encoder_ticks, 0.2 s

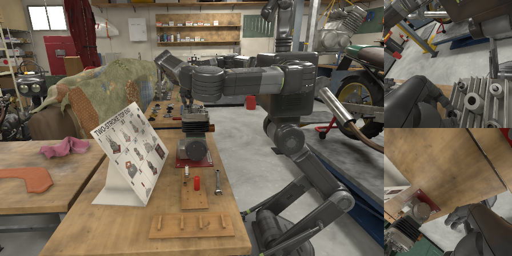R joints 103 71 -110 82 -32 88 -101, 412 -304 264, -26 97 0, 2 1 -100, 66, tips 15 6 124, 24 87 125, 6 88 126, -10 40 66, -21 39 59. L joints 91 21 -79 82 123 -89 -70, 414 3 256, 0 0 -100, 70 71 0, 1, tips 14 -35 125, 17 -58 125, 7 -45 63, -10 -43 56, -22 -42 51. Torso joints 297. Base. Camera 364 1035 499, 3 -94 -33, -100 -3 -2
3224,2853,798,2976,1682,3053,898,66,15,6,124,24,87,125,6,88,126,-10,40,66,-21,39,59,3086,2282,1154,2980,3448,1036,1247,1,14,-35,125,17,-58,125,7,-45,63,-10,-43,56,-22,-42,51,297,0,0,2048

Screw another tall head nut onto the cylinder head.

3224,2854,798,2977,1681,3052,898,66,14,6,125,24,87,125,6,88,125,-10,40,65,-21,39,59,3115,2168,1114,2845,3478,836,932,0,16,-49,120,19,-43,120,7,-45,63,-10,-43,56,-22,-42,51,297,0,0,2048
